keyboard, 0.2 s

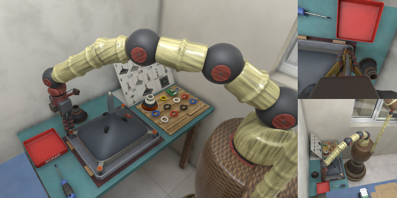R -352 740 675, 0 100 -1, -79 0 62, 8. Base. Camera 834, 3 63 77, 100 -5 0

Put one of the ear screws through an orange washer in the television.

> d1 f6 x8
